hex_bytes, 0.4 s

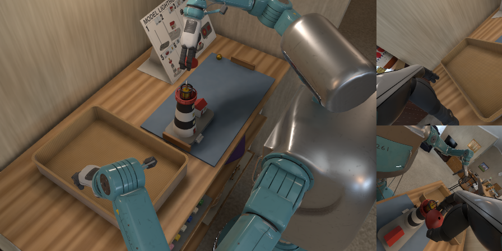R 34 684 849, 0 100 1, -31 1 -95, 47, tips 15 15 125, 21 77 125, 4 76 125. L -182 728 381, 0 100 0, 84 0 -54, 96, tips 15 12 123, 21 -106 124, 4 -106 125. Base. Camera 975, 3 77 64, 100 -4 0

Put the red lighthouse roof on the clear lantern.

88AAE37947EF801702AA5800800800800800800800800800800800800800800800000800800800800800800800800800800800800
